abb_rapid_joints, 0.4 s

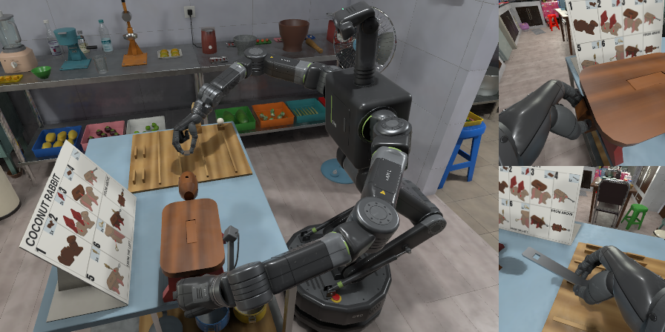R joints 105 41 -103 90 77 -36 70, 633 -99 114, 3 52 -85, 100 -2 2, 14, tips 14 31 124, 23 61 125, 7 61 125, -10 43 56, -22 42 50. L joints 84 56 -68 43 118 -63 -13, 636 464 90, 1 -56 -83, -100 0 -1, 18, tips 15 -29 124, 24 -62 126, 6 -63 125, -10 -40 59, -21 -40 54. Torso joints 207. Base. Camera 594 939 772, -15 -80 -59, -98 19 -1
T_ROB_R: MoveAbsJ [105.4,40.8,-103.4,90.0,77.0,-36.3,70.1], vmax, fine, tool0;
T_ROB_R: g_MoveTo 14.4;
T_ROB_R: Set_thumb [13.9,31.5,124.2];
T_ROB_R: Set_index [22.9,60.8,125.2];
T_ROB_R: Set_middle [7.1,60.9,125.4];
T_ROB_R: Set_ring [-9.9,42.7,56.1];
T_ROB_R: Set_little [-21.9,41.8,50.4];
T_ROB_L: MoveAbsJ [84.0,56.3,-68.5,42.8,118.5,-62.9,-13.1], vmax, fine, tool0;
T_ROB_L: g_MoveTo 17.9;
T_ROB_L: Set_thumb [15.2,-29.4,124.2];
T_ROB_L: Set_index [24.5,-62.1,125.9];
T_ROB_L: Set_middle [6.3,-62.6,124.8];
T_ROB_L: Set_ring [-9.7,-39.9,59.3];
T_ROB_L: Set_little [-21.2,-39.5,54.2];
Set_torso [207.4];
Set_base [0.0,0.0,0.0];

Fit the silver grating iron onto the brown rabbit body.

T_ROB_R: MoveAbsJ [105.4,40.8,-103.3,89.9,77.2,-36.3,69.9], vmax, fine, tool0;
T_ROB_R: g_MoveTo 0.5;
T_ROB_R: Set_thumb [17.9,55.5,115.2];
T_ROB_R: Set_index [21.8,50.1,121.5];
T_ROB_R: Set_middle [5.1,49.0,119.4];
T_ROB_R: Set_ring [-10.0,42.9,56.1];
T_ROB_R: Set_little [-21.5,41.8,50.3];
T_ROB_L: MoveAbsJ [82.5,58.3,-69.2,54.1,115.8,-57.7,-5.0], vmax, fine, tool0;
T_ROB_L: g_MoveTo 3.2;
T_ROB_L: Set_thumb [18.5,-59.0,112.2];
T_ROB_L: Set_index [21.1,-45.1,118.9];
T_ROB_L: Set_middle [5.5,-48.5,118.4];
T_ROB_L: Set_ring [-9.7,-40.9,57.0];
T_ROB_L: Set_little [-21.5,-41.4,50.9];
Set_base [0.1,-0.1,0.0];
